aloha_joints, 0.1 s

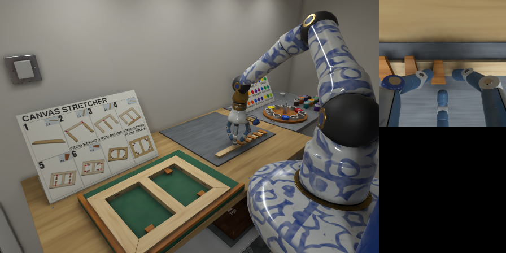R joints 56 56 41 98 -49 45 -50, 501 -219 838, 2 0 -100, 52 86 2, 34, tips 0 -25 147, 22 13 147, -22 12 146. Torso joints 570. Base. Camera -52 533 1325, 69 -59 -42, -66 -75 -2
[0.975, 0.977, 0.716, 1.703, -0.854, 0.782, -0.877, 0.24, 0.000, -0.025, 0.147, 0.022, 0.013, 0.147, -0.022, 0.012, 0.146, 0.570, 0.000, 0.000, 0.000]

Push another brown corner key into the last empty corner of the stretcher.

[0.971, 0.976, 0.715, 1.705, -0.854, 0.781, -0.872, 0.24, 0.000, -0.025, 0.147, 0.022, 0.012, 0.147, -0.022, 0.013, 0.147, 0.570, 0.000, 0.000, 0.000]
